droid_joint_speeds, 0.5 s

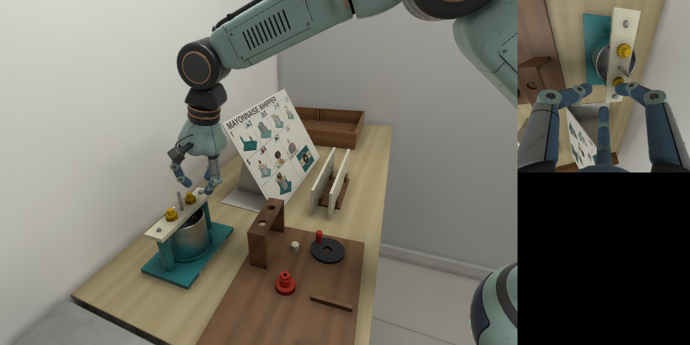R joints -20 34 72 -6 55 36, 607 210 196, 23 3 -97, 95 -23 22, 40, tips 0 -28 146, 24 14 146, -24 14 146. Torso joints 287. Base. Camera 170 538 498, 56 -68 -48, -79 -61 -6

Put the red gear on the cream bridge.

[-0.22, -0.14, 0.39, -0.42, 0.06, -1.16, 0.72, 0.000, 0.000, 0.000, 0.000, 0.000, 0.000, 0.000, 0.000, 0.000, 0.000, 0.000, 0.000, 0.000]
